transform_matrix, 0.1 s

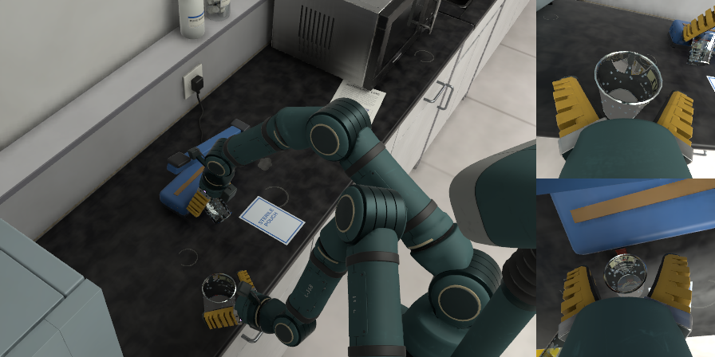R 687 -222 58, 27 -1 -96, -5 -100 0, 76. L 488 -15 65, 93 1 -38, 1 -100 0, 87. Camera 97 490 1197, 33 -57 -75, -83 -56 5
right matrix: 0.962 -0.052 0.267 0.687 -0.050 -0.999 -0.013 -0.222 0.267 -0.001 -0.964 0.058; gripper: 0.076
left matrix: 0.375 0.006 0.927 0.488 0.000 -1.000 0.007 -0.015 0.927 -0.003 -0.375 0.065; gripper: 0.087

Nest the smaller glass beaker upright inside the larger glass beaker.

right gripper: 0.040
left matrix: 0.375 0.006 0.927 0.488 0.000 -1.000 0.006 -0.015 0.927 -0.003 -0.375 0.065; gripper: 0.051
